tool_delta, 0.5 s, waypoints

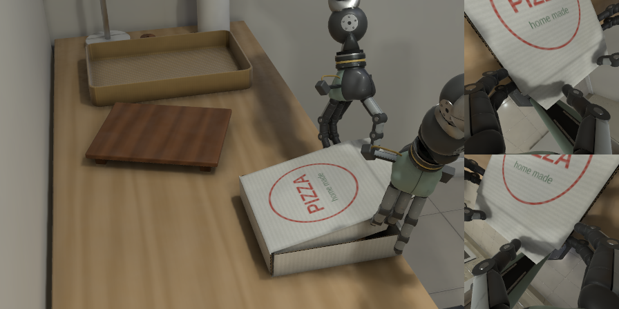R 245 669 1033, 9 88 -46, -66 40 64, 75, tips 0 -44 145, 23 60 145, 0 48 146, -23 103 129. L 284 670 861, -11 88 47, 32 -42 85, 74, tips 0 44 145, 23 -60 145, 0 -48 146, -23 -102 129. Base. Camera 791, -1 56 83, 100 1 0

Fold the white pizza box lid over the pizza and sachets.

R502494503503500497481t500499500i500460499m500489501r500500500 L503506503497500503481t500500500i500541499m500510500r500500500
